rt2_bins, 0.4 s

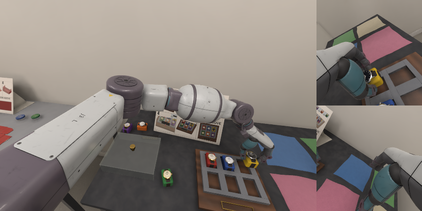R 538 -635 1178, 0 0 -100, 100 0 0, 119, tips 21 -13 152, 30 130 154, 6 130 155. L 600 -345 956, -12 0 -99, 1 100 0, 41, tips 22 -26 153, 30 -88 154, 6 -87 155. Base. Head 10 35. Camera 190 14 1485, 81 14 -57, 17 -98 0

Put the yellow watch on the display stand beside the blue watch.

0 128 128 128 128 128 128 0 128 128 128 128 128 128 128 128 128 128 128 108 129 129 127 199 128 128 128 128 128 128 128 128 128 128 128 128 128 128
